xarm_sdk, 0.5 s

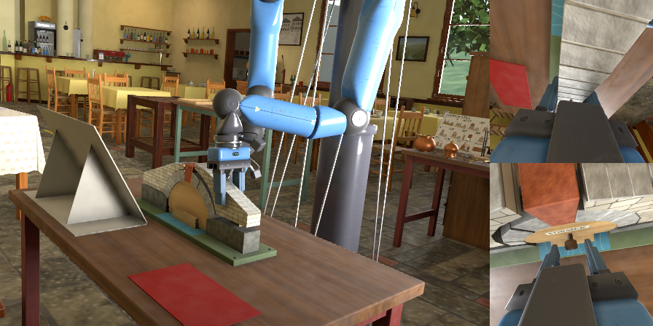R 371 -53 873, 57 0 -82, 0 -100 0, 50. L 423 95 917, 1 15 -99, -100 -1 -1, 44. Base. Camera 1118 947 1227, -64 -74 -20, -77 64 8
right.set_servo_cartesian([370.9, -52.6, 873.1, 180.0, -35.0, 0.1])
right.set_gripper_position(456)
left.set_servo_cartesian([422.8, 95.5, 917.4, -179.4, 8.6, -89.2])
left.set_gripper_position(402)
base.move(0.0, 0.0, 0.0)

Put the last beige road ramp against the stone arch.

right.set_servo_cartesian([384.5, -53.1, 853.0, 179.9, -35.2, 0.2])
left.set_servo_cartesian([422.1, 96.1, 909.6, -179.1, 8.4, -89.3])
left.set_gripper_position(257)
base.move(-0.1, 0.2, 0.0)
